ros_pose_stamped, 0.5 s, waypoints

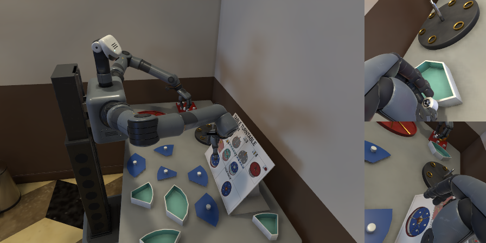R 492 -308 180, -1 -1 -100, 21 98 -1, 96, tips 17 -13 122, 29 106 123, 6 107 125, -18 107 121. L 560 327 81, 3 -1 -100, -71 71 -3, 14, tips 16 -30 123, 25 -61 125, 6 -60 124, -13 -41 58. Base. Camera 81 -1093 841, 27 82 -51, 95 -30 2
right_pose: {position: {x: 0.4917, y: -0.3075, z: 0.1799}, orientation: {x: -0.107, y: -0.994, z: 0.003, w: 0.002}}
right_gripper: {position: 0.0960}
right_thumb: {thumb_x: 0.0169, thumb_y: -0.0127, thumb_z: 0.1219}
right_index: {index_x: 0.0291, index_y: 0.1060, index_z: 0.1235}
right_middle: {middle_x: 0.0056, middle_y: 0.1070, middle_z: 0.1246}
right_ring: {ring_x: -0.0180, ring_y: 0.1068, ring_z: 0.1211}
left_pose: {position: {x: 0.5596, y: 0.3275, z: 0.0814}, orientation: {x: -0.384, y: 0.923, z: -0.010, w: 0.010}}
left_gripper: {position: 0.0144}
left_thumb: {thumb_x: 0.0161, thumb_y: -0.0297, thumb_z: 0.1235}
left_index: {index_x: 0.0248, index_y: -0.0611, index_z: 0.1251}
left_middle: {middle_x: 0.0056, middle_y: -0.0601, middle_z: 0.1243}
left_ring: {ring_x: -0.0134, ring_y: -0.0409, ring_z: 0.0578}
base: {forward: 0.0000, left: 0.0000, turn_left: 0.000}

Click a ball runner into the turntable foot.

right_pose: {position: {x: 0.4924, y: -0.3070, z: 0.1802}, orientation: {x: -0.107, y: -0.994, z: 0.003, w: 0.003}}
right_index: {index_x: 0.0291, index_y: 0.1059, index_z: 0.1235}
left_pose: {position: {x: 0.5620, y: 0.2010, z: 0.0814}, orientation: {x: -0.375, y: 0.927, z: -0.013, w: 0.012}}
left_gripper: {position: 0.0001}
left_thumb: {thumb_x: 0.0173, thumb_y: -0.0417, thumb_z: 0.1205}
left_index: {index_x: 0.0238, index_y: -0.0541, index_z: 0.1221}
left_middle: {middle_x: 0.0056, middle_y: -0.0550, middle_z: 0.1223}
left_ring: {ring_x: -0.0134, ring_y: -0.0423, ring_z: 0.0563}
base: {forward: -0.0001, left: 0.0000, turn_left: -0.001}
